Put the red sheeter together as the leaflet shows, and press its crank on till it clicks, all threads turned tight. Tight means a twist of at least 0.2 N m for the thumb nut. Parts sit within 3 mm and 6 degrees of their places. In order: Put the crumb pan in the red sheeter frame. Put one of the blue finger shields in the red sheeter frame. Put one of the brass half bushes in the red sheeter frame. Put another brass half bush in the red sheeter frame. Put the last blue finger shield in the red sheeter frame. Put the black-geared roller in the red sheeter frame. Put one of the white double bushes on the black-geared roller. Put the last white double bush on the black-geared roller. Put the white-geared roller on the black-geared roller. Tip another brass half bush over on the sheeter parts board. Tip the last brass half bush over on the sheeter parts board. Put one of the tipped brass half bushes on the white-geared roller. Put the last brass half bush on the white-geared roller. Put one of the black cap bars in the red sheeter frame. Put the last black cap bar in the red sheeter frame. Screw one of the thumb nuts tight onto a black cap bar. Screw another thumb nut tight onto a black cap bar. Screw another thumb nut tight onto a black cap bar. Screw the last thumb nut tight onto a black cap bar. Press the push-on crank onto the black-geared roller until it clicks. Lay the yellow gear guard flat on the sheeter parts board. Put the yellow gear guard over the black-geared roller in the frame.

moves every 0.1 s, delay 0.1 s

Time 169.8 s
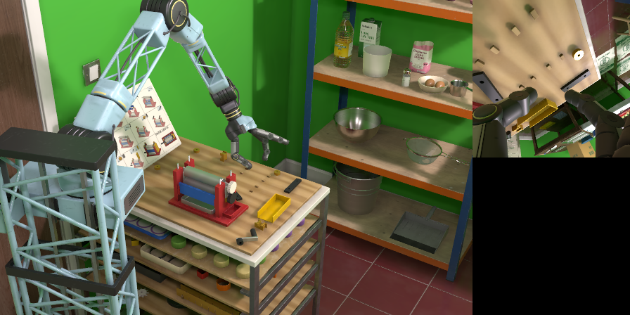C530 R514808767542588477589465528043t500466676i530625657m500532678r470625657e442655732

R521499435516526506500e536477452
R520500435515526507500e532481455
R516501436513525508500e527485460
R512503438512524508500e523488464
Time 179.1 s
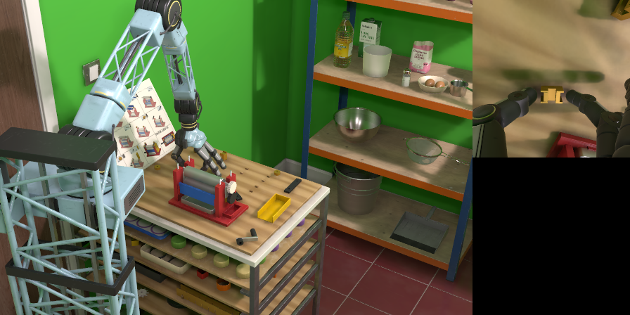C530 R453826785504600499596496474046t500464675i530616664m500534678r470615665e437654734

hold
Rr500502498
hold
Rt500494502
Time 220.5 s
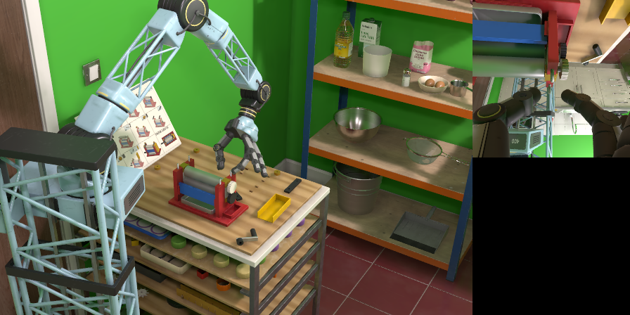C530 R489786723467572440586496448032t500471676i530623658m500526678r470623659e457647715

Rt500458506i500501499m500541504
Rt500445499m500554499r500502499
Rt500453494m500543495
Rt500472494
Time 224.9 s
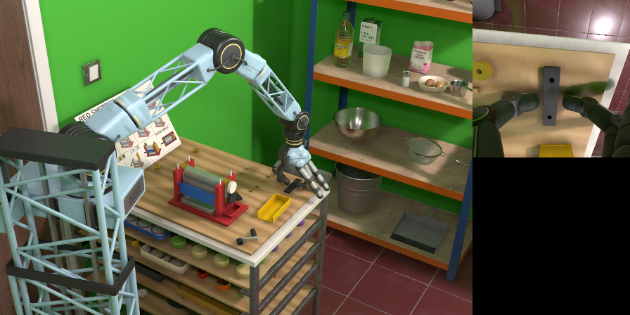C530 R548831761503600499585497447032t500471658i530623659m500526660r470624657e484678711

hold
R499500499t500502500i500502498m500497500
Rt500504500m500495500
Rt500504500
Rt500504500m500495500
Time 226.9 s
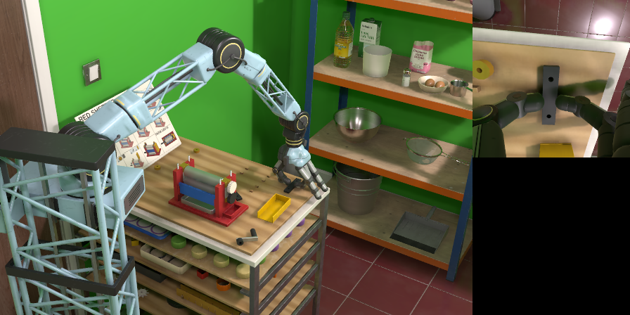C530 R548830761503600499585497447015t500478658i530616664m500516659r470618663e484678711

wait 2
R499493500
R498484499
R494472496t500503499i500504497m500495498r500499501
R487463492
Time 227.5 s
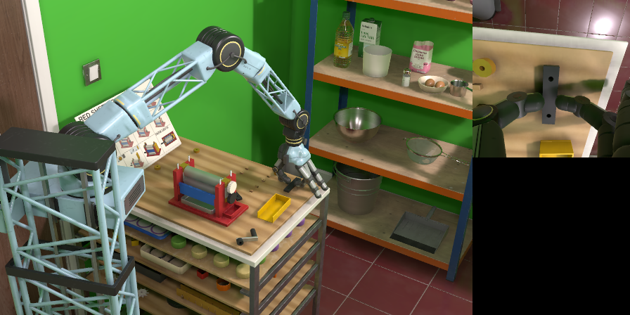C530 R548828761503600499585497447015t500478658i530616664m500516660r470618663e483675711

R479454486500501500500t500505498i500503497m500493497r500498502
R472449482i500501499m500492497r500497502
R468446478
R465446477t500506497i500496503m500490495e470446476
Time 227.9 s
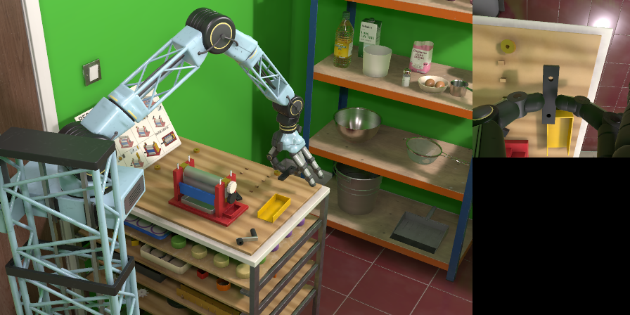C530 R540811756503600500584497446014t500478658i530619662m500516660r470616664e475658706

R464448475t500507497m500489495r500498501e468449474
R462453474e466453474
R457464471t500509496i500496503m500488494r500497502e466459476
R452476469499501501500i500496503m500487493e468464478
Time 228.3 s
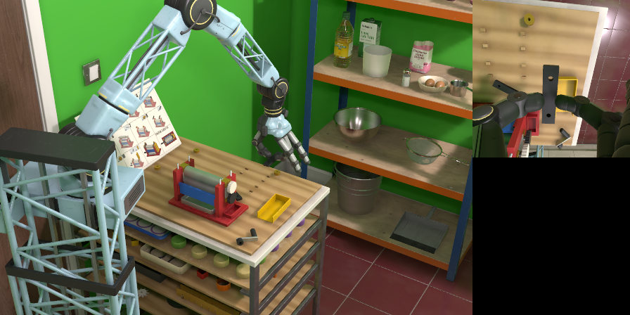C530 R526790746504600500584497446014t500478659i530615665m500515660r470613666e462637696

R448490465t500510495m500486492r500497502
R445499464
R444506463t500511494i500498501m500484491r500497502
R447507465
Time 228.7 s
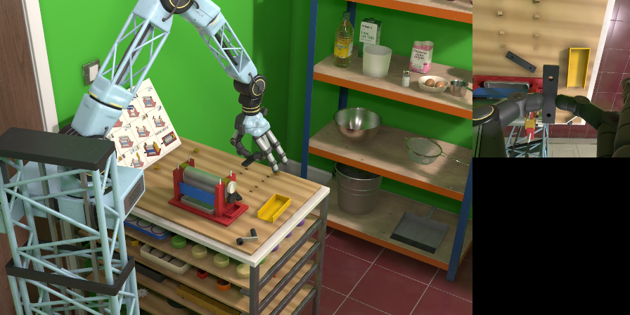C530 R506785732504600499584497445014t500478659i530612667m500515661r470610668e449624688

R457507470499501501500t500512494i500498501m500483490r500497502
R467505478i500496502m500482490
R482503488t500513493i500496502m500481489r500497502
R493501496
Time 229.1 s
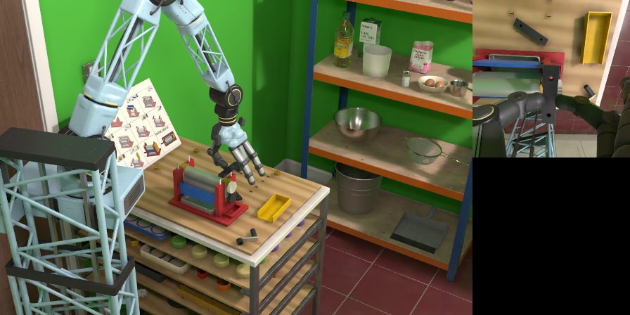C530 R488787719503600499583497445014t500478659i530609669m500515661r470607670e441618684

Ri500497502m500480488r500497502
Rt500514492
Ri500497502m500479487r500497501
R500501500501500502500
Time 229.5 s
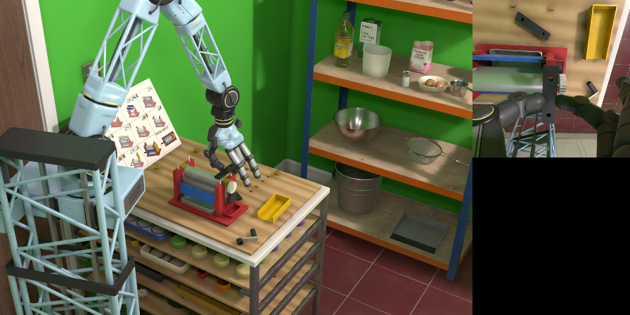C530 R487788718503600499583497445014t500478659i530605671m500515661r470604672e441617683

R501503499503500504500t500515491i500497501m500477486r500498501
R502504499504499504500
R501504499t500516490i500498501m500476485r500498501
R499504501t500517490i500498501r500497502
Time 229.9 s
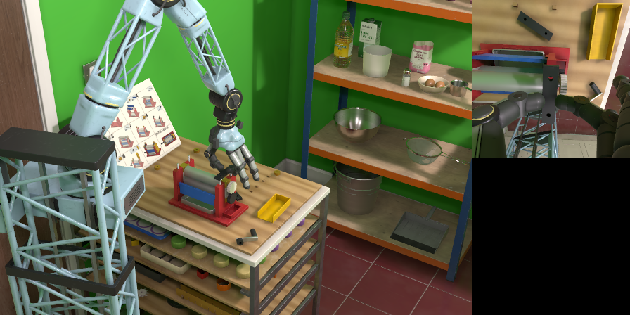C530 R487789718499600501584502445014t500478659i530601673m500515661r470602673e445618681

R499505501m500475484r500497502
Rt500518489i500497502m500474483r500497501
R501503500
R500501500t500518488i500497502m500473482r500498501
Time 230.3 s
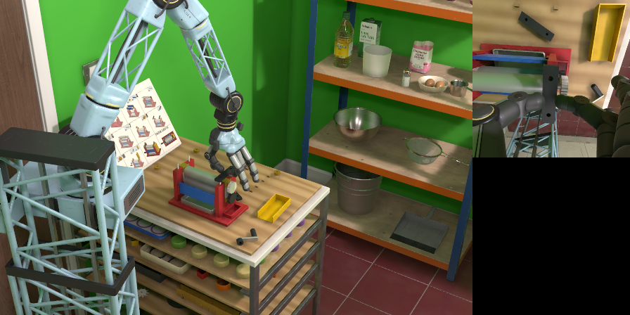C530 R487790718499600502584502446013t500479659i530599674m500515661r470599675e446619681

hold
Rt500519488i500497501r500498501
hold
R500504500500501501500
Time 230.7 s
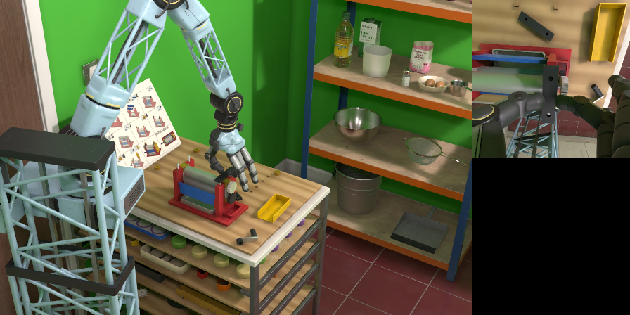C530 R487791718499600502584502446013t500479659i530595676m500515660r470596676e446619681

R500508500
R501510500501500502500
R501509500
hold
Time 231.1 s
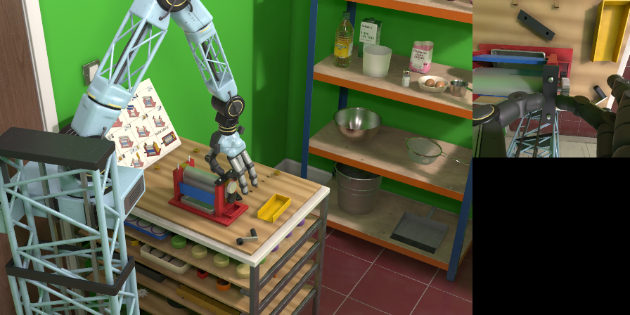C530 R487794718497600503584504445013t500479659i530594676m500515660r470595676e449621681

R499503500
R499500500
hold
hold
Rt500510494m500485492
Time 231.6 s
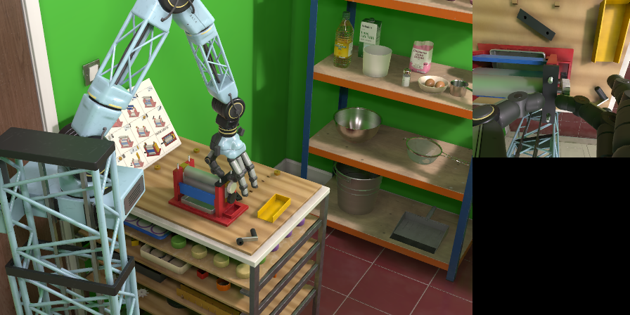C530 R487795718497600503584505445013t500479659i530594676m500515660r470595676e451622681

Rt500499500m500499500
Rm500501500
Rt500499500
Rt500498500m500502500
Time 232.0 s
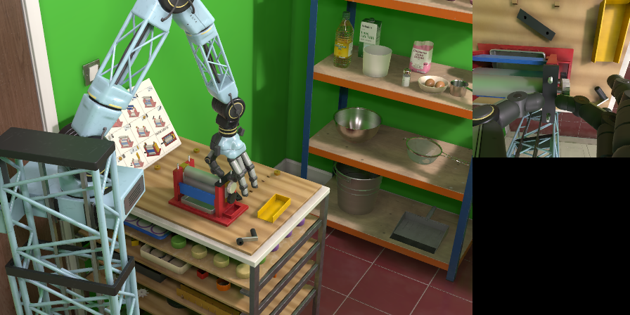C530 R487795718497600503584505445014t500478659i530594676m500515661r470595676e451622681

Ri500507497m500504500r500507497
Rt500496499i500518490m500506500r500518490
Rt500494499i500520489m500509500r500520488
Rt500493499i500518488m500509499r500518488
Rt500496499i500513490r500513491
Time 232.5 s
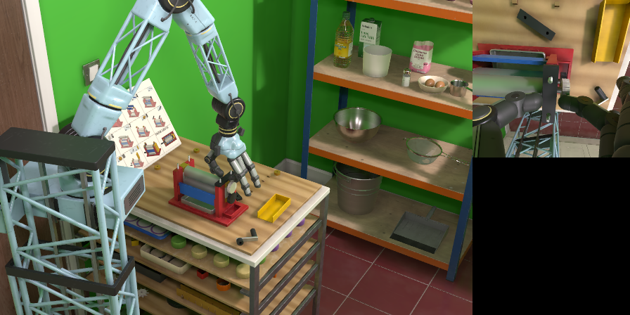C530 R487795718497600503584505445024t500474659i530610669m500522661r470610668e451622681

Ri500506495r500509493
Ri500504497m500501500
Ri500505496
Ri500505496
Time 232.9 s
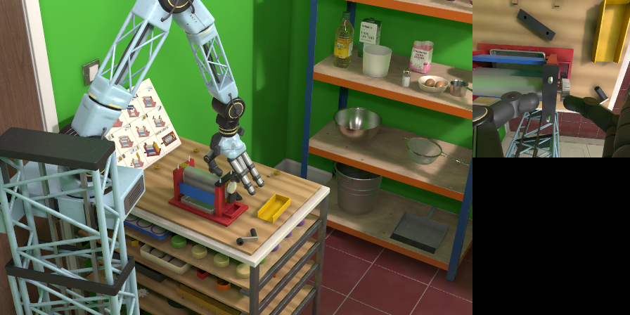C530 R487795718497600503584505445034t500471657i530619662m500528660r470623658e451622681

Ri500504496r500501499
hold
hold
R500493502500499500500t500501500m500499500
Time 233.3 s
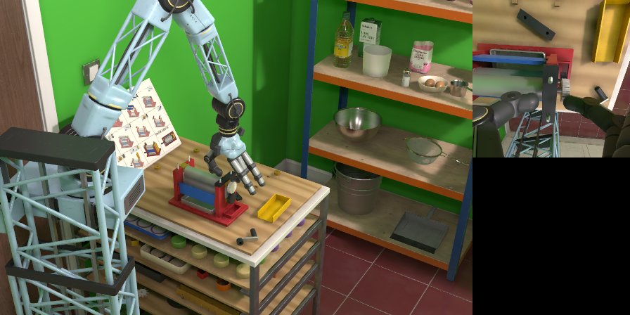C530 R487795718497600503584505445034t500470658i530624658m500528660r470624657e451622681

R501486505500497500500t500503499i500497502m500496498r500497503
R502482513500491499500t500501500i500501500m500499500r500501500
R502484522500483498500e493496499
R504489536500474496500r500501499e498501505
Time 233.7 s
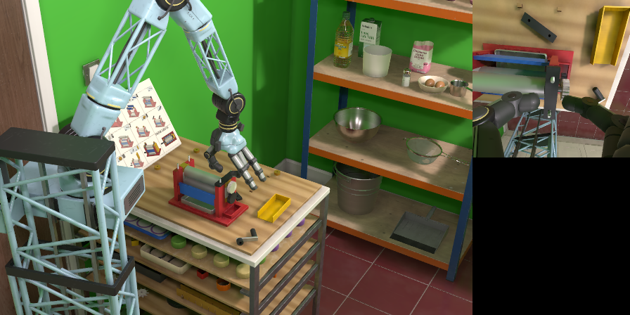C530 R487790720497600503586504450030t500472657i530623658m500525659r470624658e448620680

R506495544500468495500e503506513
R506503547500465495500e507512520
R506511546500466496500
R505524539500472496500r500502498
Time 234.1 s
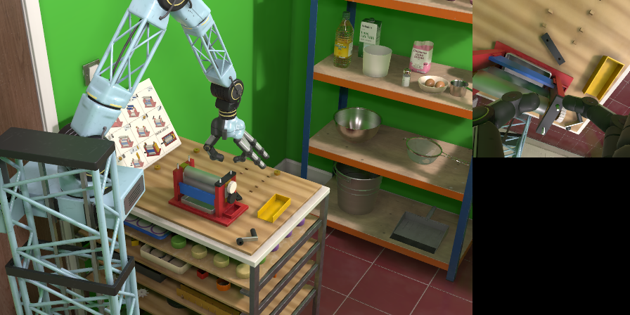C530 R489788737502600503599499489031t500472658i530625657m500526660r470623658e448622685

R504536531500477497500
R503547523500483497500
R502552517500488498500
R501547511500492498500
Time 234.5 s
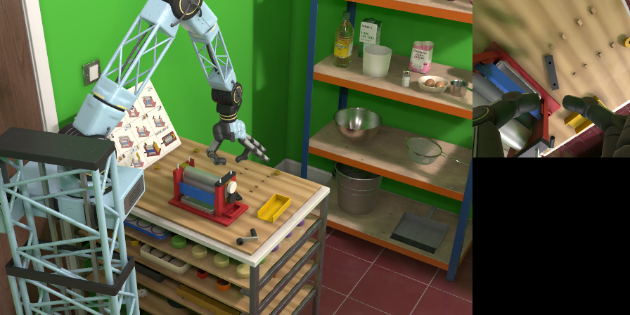C530 R491801750505600503597495524031t500472658i530625657m500526660r470623659e455633697

R501536508500494498500
R500520504
hold
R501500499
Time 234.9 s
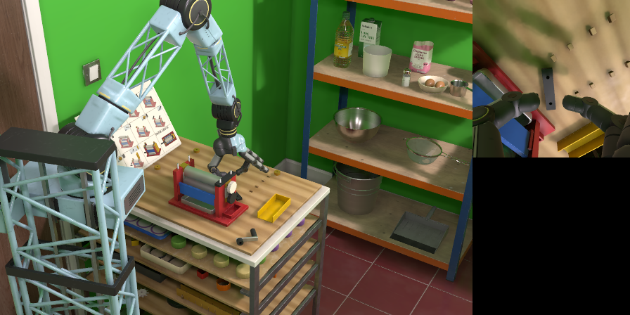C530 R491816754506600503594493533031t500472658i530625657m500526660r470623659e460643708

hold
hold
R500508500
R500516499
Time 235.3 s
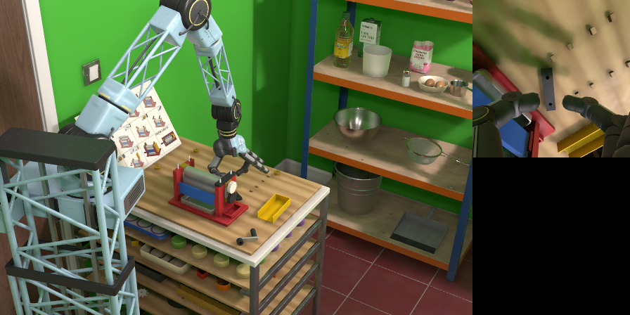C530 R491816754506600503594493532031t500472658i530625657m500526660r470623659e459643708

R500522499
R500523500
R500521500
R499520499
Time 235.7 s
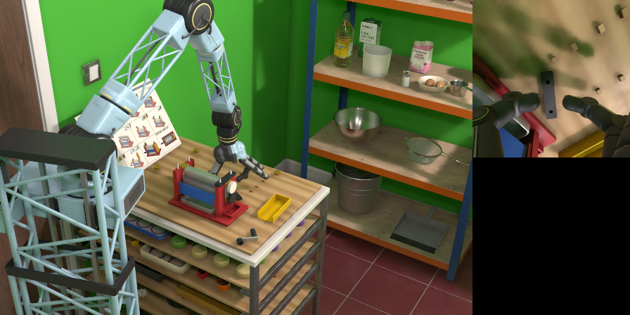C530 R491823754506600503594493532031t500472658i530625657m500526660r470623659e461649712

R500516500
R499512500
R500506500
hold
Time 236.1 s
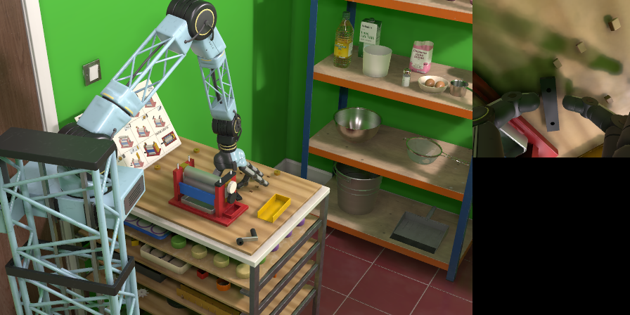C530 R491830754506600503594493532031t500472658i530625657m500526660r470623659e463654715

R500500500
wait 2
Rt500503500m500497500r500502498
Rt500505500m500495500
hold
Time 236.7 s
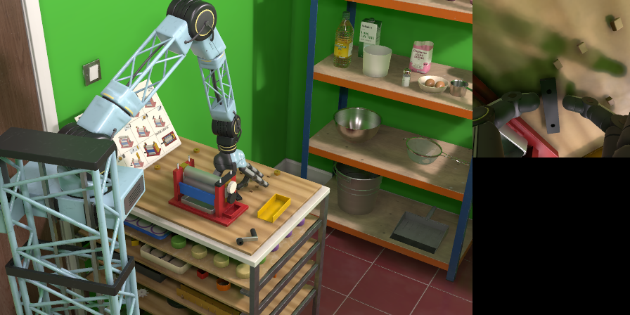C530 R491831754506600503594493532031t500472658i530625657m500526660r470623659e463654716

Rt500504500m500495500
Rm500496500
Rt500503500m500496500
Rt500503500m500496500
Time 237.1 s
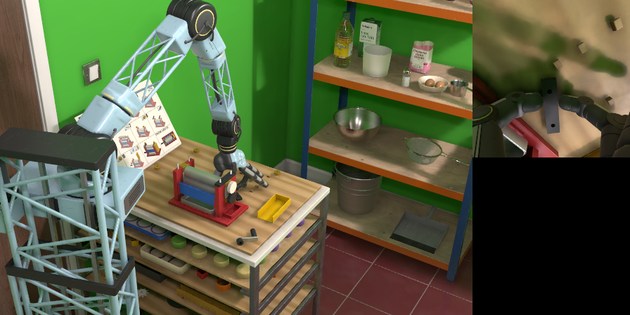C530 R491831754506600503594493532020t500477658i530625657m500520660r470622660e463654716

Rt500499500m500499500
Rt500505497i500496503m500491495r500501499
Rt500507495i500493506m500487492r500498502
Rt500505497i500493506m500491496r500497503
Rt500507497i500493506m500490496r500497502
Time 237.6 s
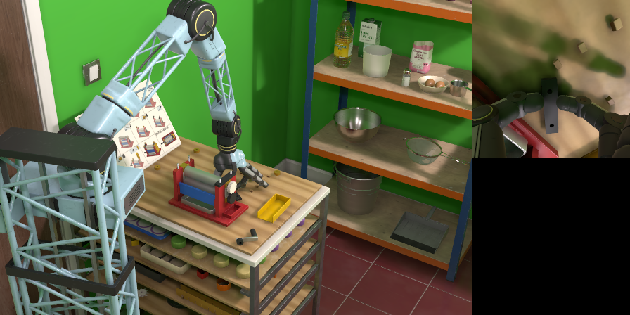C530 R491831754506600503594493532016t500478657i530622659m500517659r470621661e463654716

Ri500492506r500497502
Rt500507497i500494504m500489496
Rt500508497m500488495r500502499
Rt500509496i500496502m500487494r500503498
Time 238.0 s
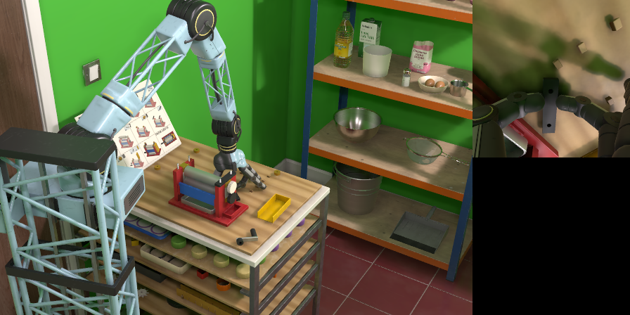C530 R491831754507600503594493532015t500478657i530613667m500517659r470612667e463654716

hold
Rt500510495i500496502m500485493
R500500500
Rt500511495i500497502m500484492r500499501
hold
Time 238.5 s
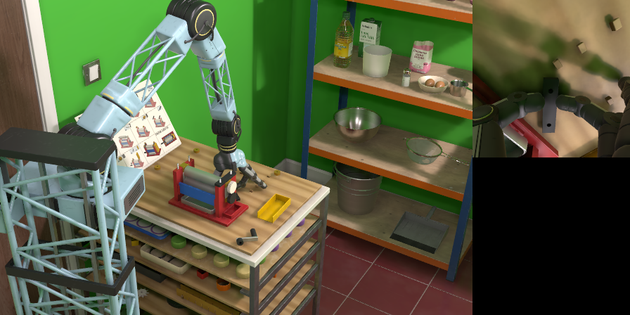C530 R491830754507600503594493532015t500479658i530607670m500516660r470615665e463654716

Rt500512494i500497502m500483491r500498501
R500501500m500482490r500498501
hold
Rt500513493i500498502m500480489r500495503
R500497500i500497502m500480488r500493504
R500490500
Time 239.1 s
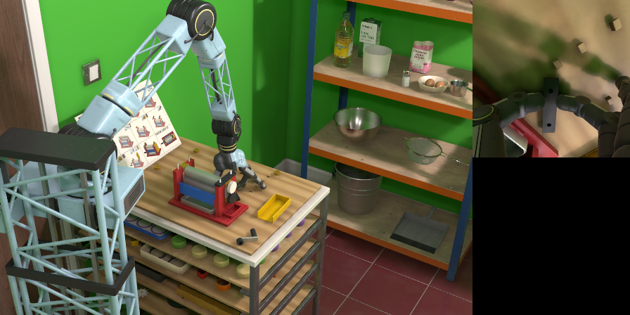C530 R491830754506600503594493532014t500479658i530604672m500517660r470612667e463654716

R500484500t500514492i500497501m500478487r500493504
R500480500i500497501r500493504e499486487
R499485500t500515491m500477486r500493503e500489488
R500492499i500498501r500495502e501494493
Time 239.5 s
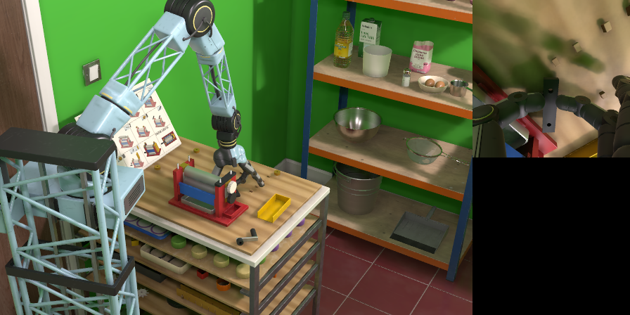C530 R491825754507600503594493532014t500479658i530600674m500517660r470603672e462650713

Rt500516490i500498501m500476485r500497502e500499498
hold
Rt500517490i500497501m500475484r500497501
R500498500
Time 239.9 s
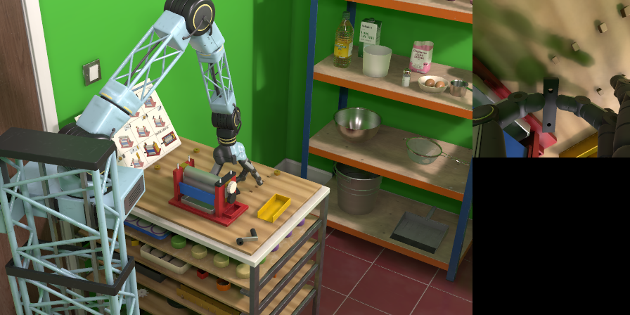C530 R491823754507600503594493532014t500479658i530598675m500517660r470598675e462648711

R500493500
R499485500
R495474500500503500500
R490464499500507501500i500499501r500499501
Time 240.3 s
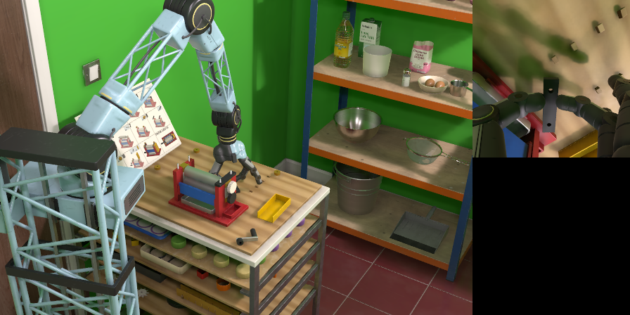C530 R491821754506600503594493532014t500479658i530595675m500517660r470595676e461646709

R483455498500511501500
R478449496500515501500
R473446496500518501500
R469448495499520501500
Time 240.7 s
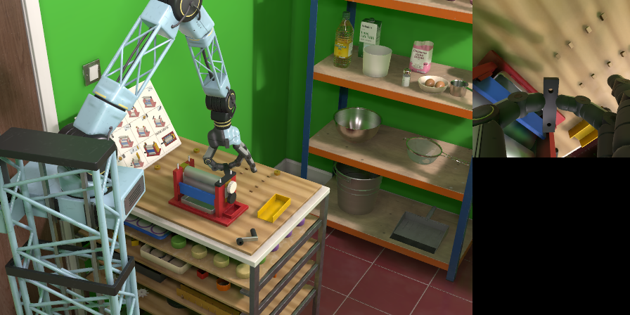C530 R485804753506600503598493519014t500479658i530595676m500517660r470594676e451633703

R463458494499524501500
R458471494499528501500
R452487493499532501500
R451499493499533501500
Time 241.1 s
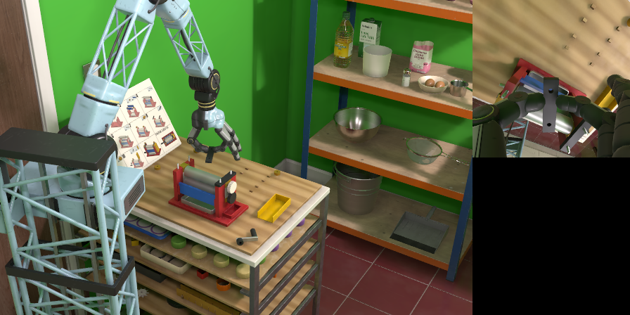C530 R471787750506600501599494486014t500479658i530595676m500517660r470594676e433620697

R457506494499529501500
R467507495499522500500e480498509
R481504497499512500500
hold
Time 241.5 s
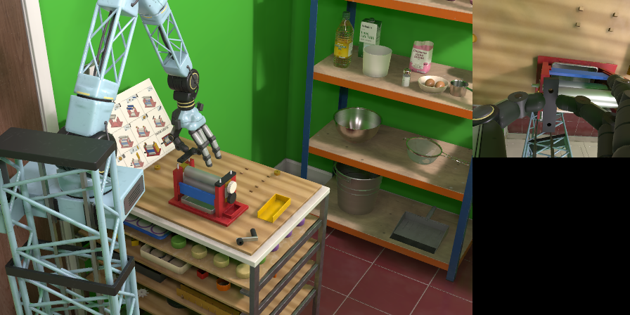C530 R453787747505600498585495448014t500479658i530594676m500517660r470594676e420618700

hold
R500500500
hold
R499502500
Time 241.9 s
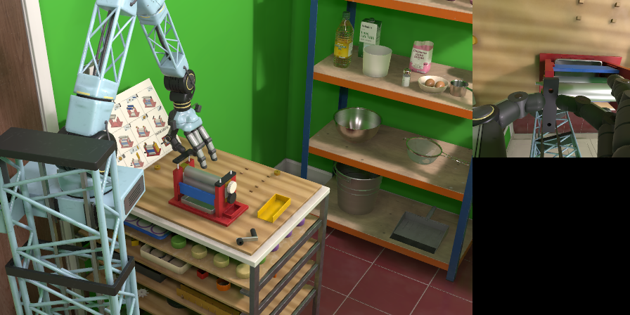C530 R452788747505600497583494445014t500479658i530594676m500517660r470594676e419618700

R500504500
R500506500
R500506500
R500505500
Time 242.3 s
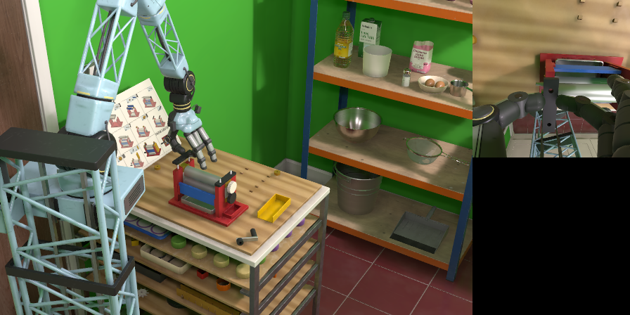C530 R451789747505600497583494445014t500479658i530594676m500517660r470594676e420618701

R500504500
R500503500
R500502500
hold
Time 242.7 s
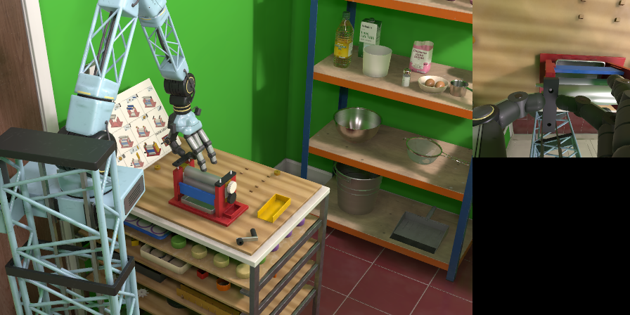C530 R451791747505600497583494445014t500479658i530594676m500517660r470594676e420619703

hold
R500504500
R500508500
R500511500
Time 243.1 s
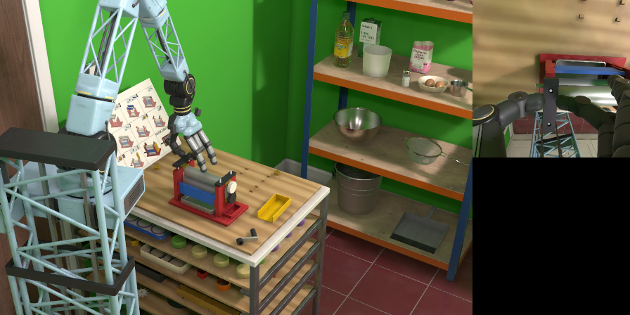C530 R451792747505600497583495445014t500479658i530594676m500517660r470594676e421620703

R500510500
R500506500
hold
R500501500501500501500
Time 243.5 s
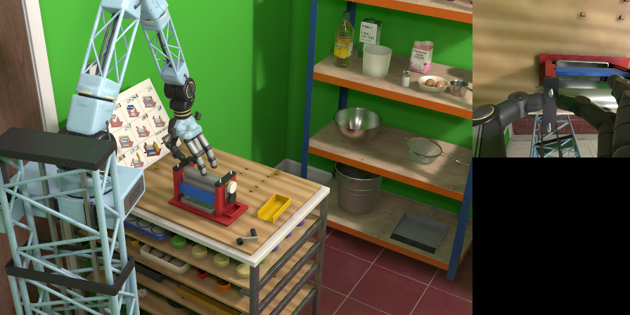C530 R451795747505600497583494445014t500479658i530594676m500517660r470595676e421622707

hold
hold
hold
Rt500509495m500486493r500499500
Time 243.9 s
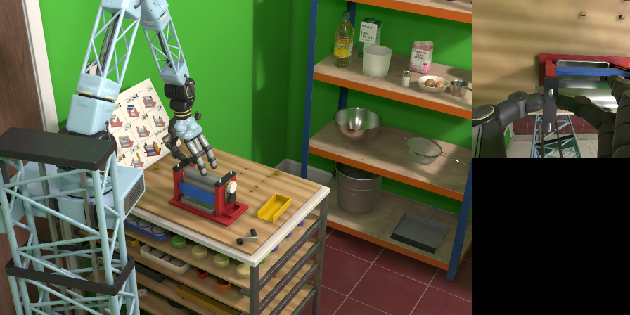C530 R451795747505600497583494445014t500479658i530594676m500517660r470596676e422622706

Rt500500501m500499500r500499500
Rt500499500m500501500r500499500
Rt500499500r500500501
Rt500498500m500502500
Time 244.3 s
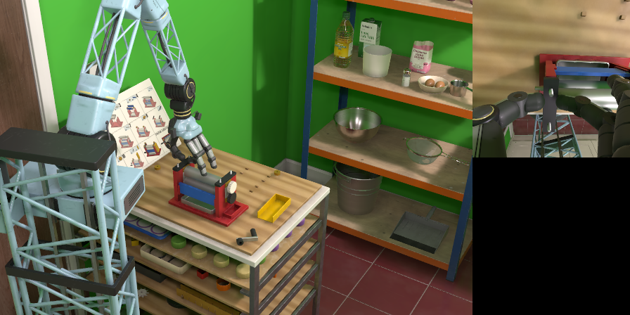C530 R451795747505600497583495445015t500479658i530594676m500517660r470596675e422622706

Rt500498500m500502500
Rt500495500i500502499m500506500r500501499
Rt500493500i500515492m500508500r500507496
Ri500520489m500508500r500518489
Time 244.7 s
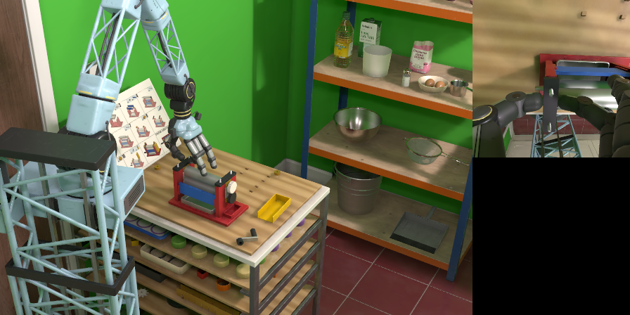C530 R451795747505600497583495445022t500475658i530595676m500521660r470597675e422622706

Ri500520488r500519489
Ri500516489r500521485
Rt500499500i500511491
hold
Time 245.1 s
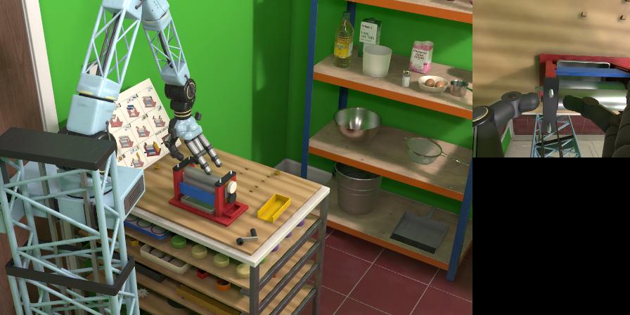C530 R451796747504600498583495445033t500471658i530619662m500527660r470620661e422622706

Rr500505496
Ri500502498
Rr500503497
hold
